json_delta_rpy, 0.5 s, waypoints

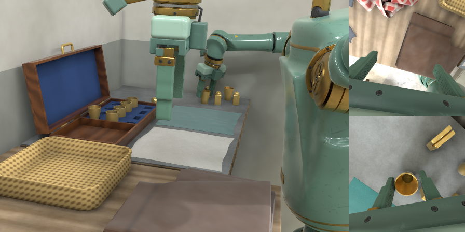R 400 -574 40, 18 -18 -97, -70 -72 0, 47. L 396 385 259, 0 0 -100, 0 -100 0, 110. Base. Camera 317 954 411, 12 -95 -29, -99 -14 5

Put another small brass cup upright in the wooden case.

{"right": {"position": {"x": 0.0, "y": -0.4, "z": -0.5}, "rotation": {"roll": 0.1, "pitch": 0.0, "yaw": -0.3}, "grip": 0.35}, "left": {"position": {"x": 0.0, "y": 0.1, "z": -0.1}}, "base": {"forward": -0.1, "left": 0.5, "turn_left": 0.0}}
